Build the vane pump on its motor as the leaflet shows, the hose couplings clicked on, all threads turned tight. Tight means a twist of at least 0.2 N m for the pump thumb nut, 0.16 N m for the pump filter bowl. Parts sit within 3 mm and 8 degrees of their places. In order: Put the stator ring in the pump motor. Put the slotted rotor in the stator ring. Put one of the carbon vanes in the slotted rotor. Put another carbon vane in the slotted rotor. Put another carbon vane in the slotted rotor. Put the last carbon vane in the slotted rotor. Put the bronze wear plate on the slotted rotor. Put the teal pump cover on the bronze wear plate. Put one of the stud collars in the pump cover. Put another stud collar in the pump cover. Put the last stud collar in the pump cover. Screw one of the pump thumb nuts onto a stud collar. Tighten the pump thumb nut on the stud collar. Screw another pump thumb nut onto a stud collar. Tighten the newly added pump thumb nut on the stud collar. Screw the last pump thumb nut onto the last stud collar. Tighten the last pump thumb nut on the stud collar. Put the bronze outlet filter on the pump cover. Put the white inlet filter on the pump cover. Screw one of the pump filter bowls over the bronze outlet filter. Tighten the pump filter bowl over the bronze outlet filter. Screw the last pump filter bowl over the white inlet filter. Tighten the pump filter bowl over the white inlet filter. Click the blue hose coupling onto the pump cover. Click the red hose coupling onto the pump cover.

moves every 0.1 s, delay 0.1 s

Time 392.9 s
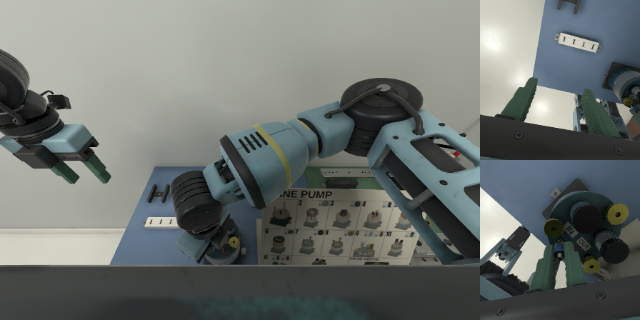C546 R480614286499600500551500586013e551538310 L416577309499600500600501499060e358535259 E500546

hold
R501501501
R500503501
R500505500
R500506499
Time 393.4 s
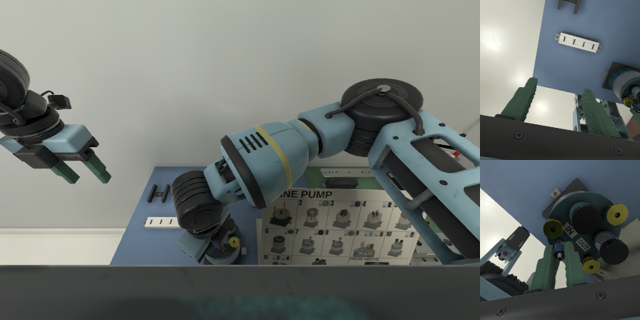C546 R480615286499600500551500586013e551539310 L416577309499600500600501499060e358535259 E500546

R500505500
R500505500
hold
R500503500
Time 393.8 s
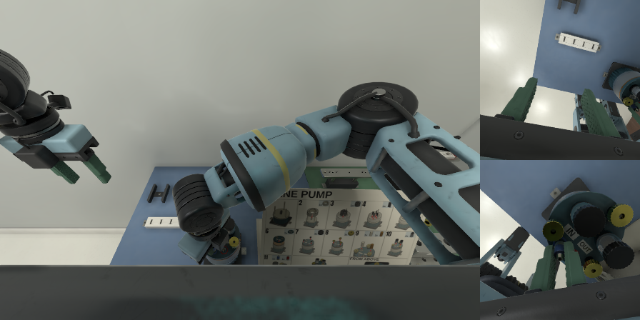C546 R480617286500600500551500586013e551540310 L416577309499600500600501499060e358535259 E500546

hold
hold
R500500500
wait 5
R500503501
R500505501
